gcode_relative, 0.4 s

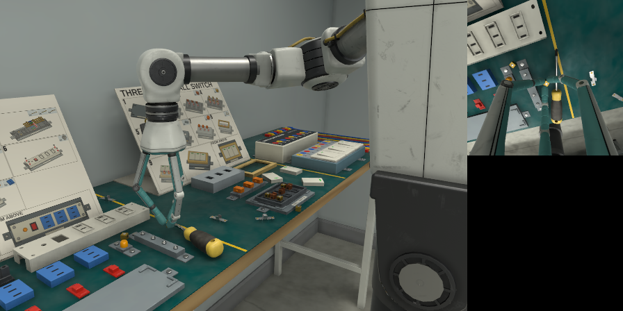R 478 -111 36, 0 0 -100, -73 -68 0, 7, tips 0 -7 199, 10 5 200, -11 5 200. Base. Camera -28 354 359, 57 -77 -27, -80 -59 1

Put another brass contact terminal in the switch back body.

G91 G1 X-9.7 Y-46.0 Z23.8 A0.1 B-0.2 C-7.2 S0.0
